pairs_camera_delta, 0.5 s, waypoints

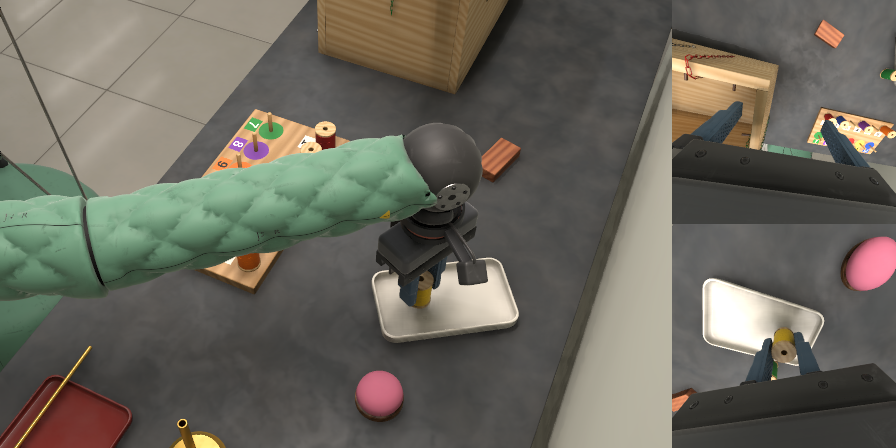R 101 75 948, 0 63 78, -77 49 -40, 29. L 135 -356 1038, 0 63 78, -43 70 -57, 110. Camera 833, 0 -63 -78

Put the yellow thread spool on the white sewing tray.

R: position x=+0 y=+13 z=+15 rotation rx=+0.0 ry=-0.1 rz=+0.1 grip=+23 | L: position x=+0 y=+0 z=+0 rotation rx=+0.0 ry=+0.1 rz=+0.0
